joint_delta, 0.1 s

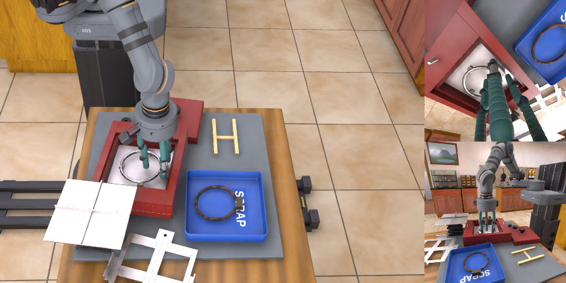R joints 34 -73 53 85 -12 48 -144, 526 188 918, 1 0 -100, 15 99 1, 52. Torso joints 845. Base. Camera 1354 246 1895, -68 6 -73, 4 100 5

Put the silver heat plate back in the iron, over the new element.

R497503481504495517495500 B500500500
